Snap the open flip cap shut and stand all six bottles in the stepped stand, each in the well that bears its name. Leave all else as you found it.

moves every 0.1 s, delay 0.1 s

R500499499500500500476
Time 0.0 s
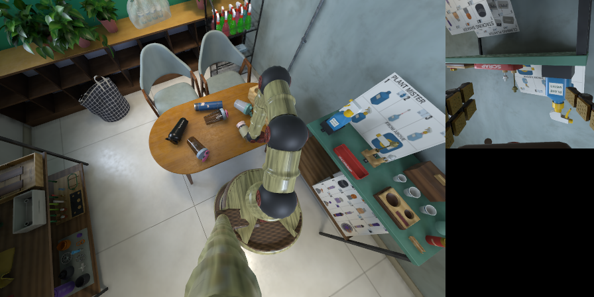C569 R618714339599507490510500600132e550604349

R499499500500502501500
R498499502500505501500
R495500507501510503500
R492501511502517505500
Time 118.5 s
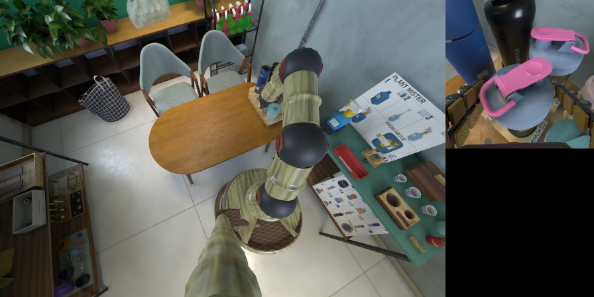C569 R586713436533562571591500458109e558578335

R488481474
R485476468
R483473462
R482471459
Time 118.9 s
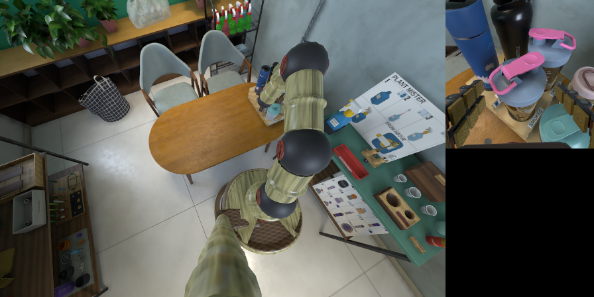C569 R581705426533562572591500458109e555569327

R481471459
R482473462
R486479468
R490484476
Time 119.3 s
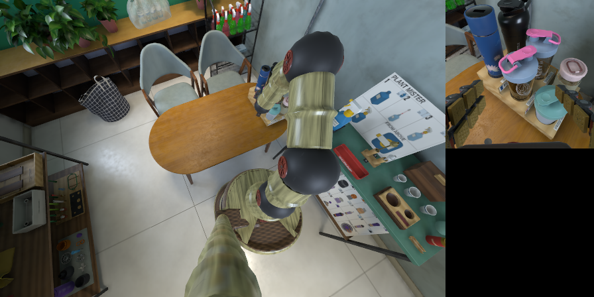C569 R573693409533562572591500458109e550556314

R494489485
R496494492
R499497496
hold
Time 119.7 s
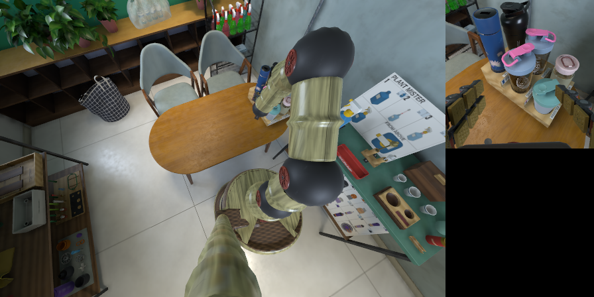C569 R570689402533562572591500458109e548551308

hold
hold
hold
hold
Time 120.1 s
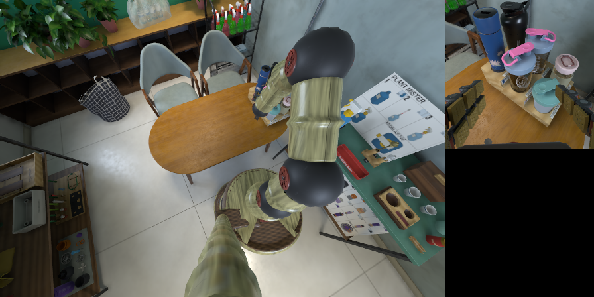C569 R570689401533562571591500458109e548551308

R501498499
hold
hold
R501499499
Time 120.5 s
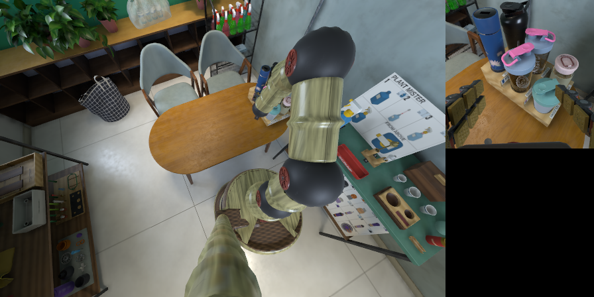C569 R570688401533562571591500458109e548551307

hold
hold
hold
hold
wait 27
done
